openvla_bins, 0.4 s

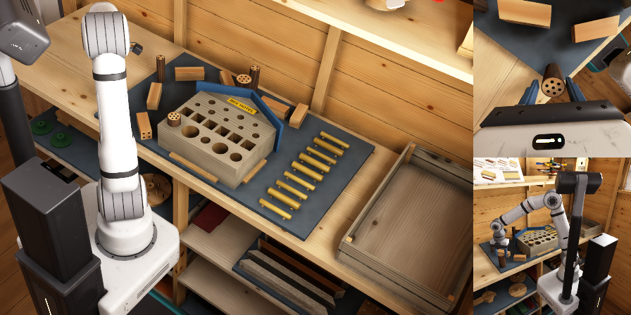R -386 -217 1653, -8 69 72, 18 72 -67, 54. Base. Camera 2049, 9 -70 -71

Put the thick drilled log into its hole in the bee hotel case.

128 129 129 128 128 128 34 128 128 128
